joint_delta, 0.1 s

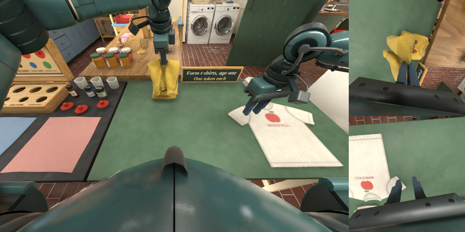R joints 120 64 -113 121 -77 87 -136, 378 -268 160, 1 1 -100, -18 98 1, 28. L joints 112 11 -103 65 100 -82 144, 595 43 235, 29 0 -96, 96 2 29, 5. Torso joints 352. Base. Head 0 50. Camera 106 0 456, 64 0 -77, 0 -100 0

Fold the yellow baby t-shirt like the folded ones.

R500500500500499500500500 L497494497493553465493495 B500500500
